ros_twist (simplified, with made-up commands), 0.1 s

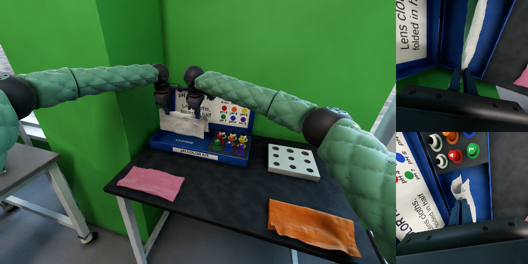R 981 72 1001, 25 -6 -97, -94 24 -25, 3. L 1022 230 1000, 25 -6 -97, -94 24 -25, 9. Base. Camera 158 10 1387, 86 6 -50, 8 -100 0

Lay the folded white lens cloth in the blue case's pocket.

right_twist: {linear: {x: 0.084, y: -0.025, z: -0.036}, angular: {x: -0.06, y: -0.07, z: 0.00}}
right_gripper: {position: 0.004}
left_twist: {linear: {x: 0.083, y: -0.024, z: -0.041}, angular: {x: 0.00, y: -0.05, z: 0.00}}
left_gripper: {position: 0.007}
cmd_vel: {linear: {x: 0.000, y: 0.000}, angular: {z: 0.00}}
